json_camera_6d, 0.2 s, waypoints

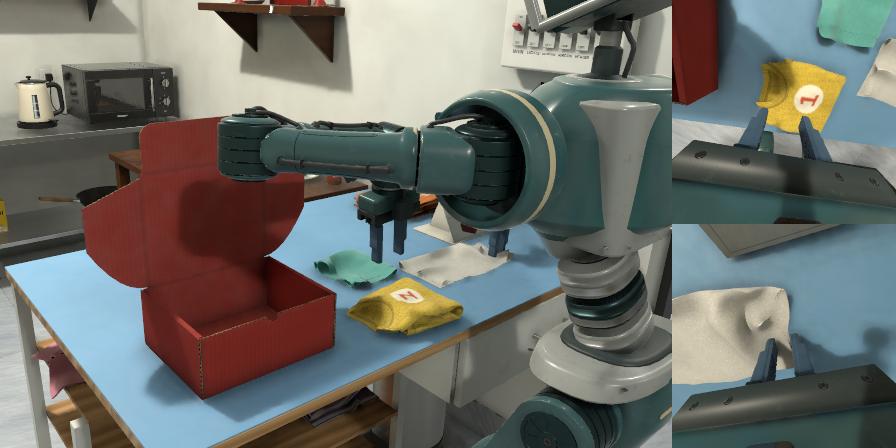R 393 65 1516, -7 94 32, 76 -16 63, 20. L 96 50 1139, 1 91 41, 78 -27 57, 44. Base. Camera 570, 3 -94 -33
{"right": {"position": [0.393, 0.065, 1.516], "rotation": [-0.641, -0.294, 0.709, 0.764, -0.157, 0.625], "gripper": 0.020}, "left": {"position": [0.096, 0.050, 1.139], "rotation": [-0.631, -0.312, 0.710, 0.776, -0.266, 0.573], "gripper": 0.044}, "base": [0.000, 0.000, 0.000]}

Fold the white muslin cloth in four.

{"right": {"position": [0.393, 0.065, 1.516], "rotation": [-0.641, -0.293, 0.709, 0.764, -0.157, 0.625], "gripper": 0.019}, "left": {"position": [0.096, 0.050, 1.140], "rotation": [-0.631, -0.311, 0.710, 0.776, -0.265, 0.573], "gripper": 0.044}, "base": [0.000, 0.000, 0.000]}
